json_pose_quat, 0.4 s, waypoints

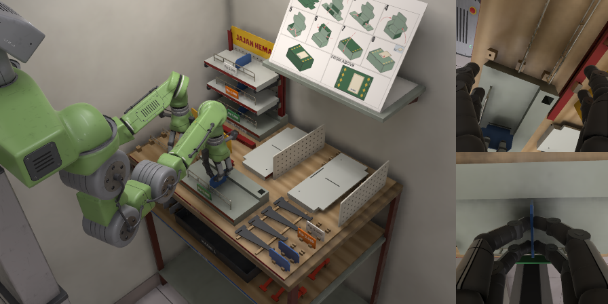R 550 -77 939, 1 1 -100, -8 -100 -1, 0, tips 18 -6 146, 18 7 145, -18 7 146, -18 -6 146. L 576 107 953, 0 0 -100, 95 30 0, 126, tips 18 74 147, 18 -74 146, -18 -74 146, -18 74 146. Base. Camera -279 -987 2062, 53 55 -64, 68 -73 -6
{"right": {"position": [0.550, -0.077, 0.939], "rotation": [0.007, -0.999, 0.040, -0.005], "gripper": 0.000, "thumb": [0.018, -0.006, 0.146], "index": [0.018, 0.007, 0.145], "middle": [-0.018, 0.007, 0.146], "ring": [-0.018, -0.006, 0.146]}, "left": {"position": [0.576, 0.107, 0.953], "rotation": [0.000, 0.591, 0.806, 0.001], "gripper": 0.126, "thumb": [0.018, 0.074, 0.147], "index": [0.018, -0.074, 0.146], "middle": [-0.018, -0.074, 0.146], "ring": [-0.018, 0.074, 0.146]}, "base": [0.000, 0.000, 0.000]}

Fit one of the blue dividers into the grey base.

{"right": {"position": [0.551, -0.075, 0.938], "rotation": [0.007, -0.999, 0.044, -0.004], "thumb": [0.018, 0.017, 0.132], "index": [0.018, -0.028, 0.122], "middle": [-0.018, -0.028, 0.121], "ring": [-0.018, 0.029, 0.121]}, "left": {"position": [0.576, 0.107, 0.952], "thumb": [0.018, 0.074, 0.146], "ring": [-0.018, 0.074, 0.147]}}
